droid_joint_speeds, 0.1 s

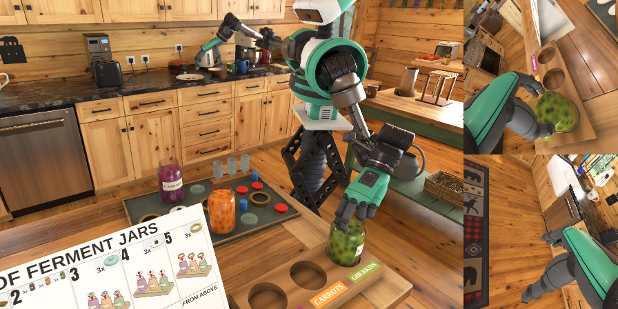R joints 93 64 -72 121 -110 89 -121, 433 -216 1272, -1 0 -100, 100 -7 0, 96, tips 15 -12 123, 21 106 124, 4 106 125, -13 107 122, -28 104 102. L joints -26 14 87 117 48 -91 -21, 59 640 1073, 0 0 -100, -76 -65 0, 59, tips 15 -10 125, 24 -83 125, 6 -84 125, -10 -43 56, -22 -42 51. Torso joints 421. Base. Camera 371 1212 1547, -3 -89 -46, -100 3 1

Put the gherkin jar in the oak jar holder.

[0.00, 0.02, 0.00, 0.00, 0.00, -0.01, -0.01, 0.00, 0.000, 0.000, 0.000, 0.000, 0.000, 0.000, 0.000, 0.000, 0.000, 0.000, 0.000, 0.000, 0.000, 0.000, 0.000, 0.00, -0.01, 0.00, 0.02, 0.00, -0.01, 0.00, 0.37, 0.000, 0.000, 0.000, 0.000, 0.000, 0.000, 0.000, 0.000, 0.000, 0.000, 0.000, 0.000, 0.000, 0.000, 0.000, 0.000, 0.000, 0.000, 0.00]
